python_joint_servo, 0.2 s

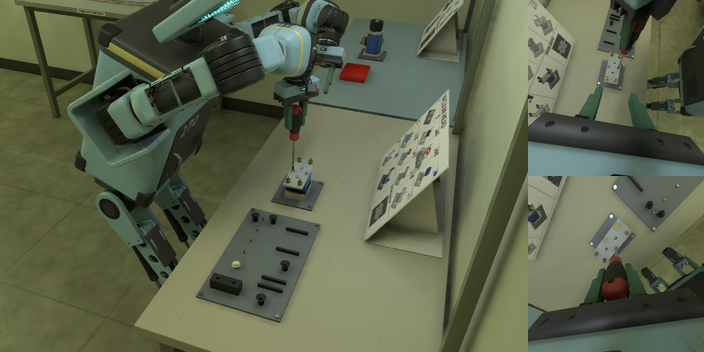R joints 146 7 -104 102 121 -75 124, 375 42 230, -1 1 -100, -60 -80 0, 33. L joints 116 72 -76 123 126 -71 -39, 388 205 262, 0 -66 -75, -100 0 0, 46. Torso joints 439. Base. Camera 694 -1068 856, -28 77 -57, 94 35 1
right.servo_j([2.541, 0.114, -1.809, 1.779, 2.118, -1.309, 2.167])
right.gripper.move(0.033)
left.servo_j([2.023, 1.257, -1.319, 2.143, 2.201, -1.237, -0.681])
left.gripper.move(0.046)
torso.move(0.439)
base.move(0.000, 0.000, 0.000)

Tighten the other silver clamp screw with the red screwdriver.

right.servo_j([2.591, 0.097, -1.876, 1.784, 2.166, -1.235, 2.580])
right.gripper.move(0.001)
left.servo_j([2.024, 1.256, -1.319, 2.141, 2.201, -1.238, -0.682])
